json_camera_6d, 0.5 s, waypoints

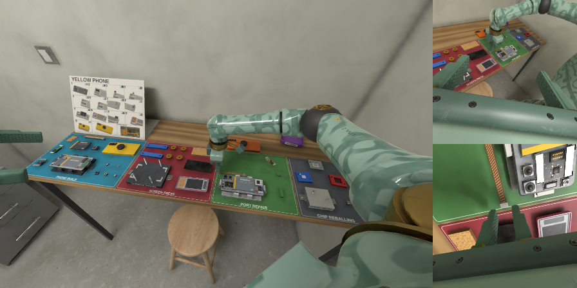R 10 95 686, 1 75 66, -16 66 -74, 24. L -322 17 275, 79 -2 61, 54 49 -68, 110. Base. Camera 568, 0 -74 -67
{"right": {"position": [0.010, 0.095, 0.686], "rotation": [0.987, 0.100, -0.123, -0.159, 0.656, -0.738], "gripper": 0.024}, "left": {"position": [-0.322, 0.017, 0.275], "rotation": [0.286, -0.869, -0.404, 0.540, 0.494, -0.682], "gripper": 0.110}, "base": [0.000, 0.000, 0.000]}

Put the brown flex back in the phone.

{"right": {"position": [0.008, 0.114, 0.704], "rotation": [0.987, 0.102, -0.121, -0.159, 0.658, -0.736], "gripper": 0.024}, "left": {"position": [-0.322, 0.017, 0.275], "rotation": [0.285, -0.869, -0.404, 0.540, 0.494, -0.682], "gripper": 0.110}, "base": [0.000, 0.000, 0.000]}
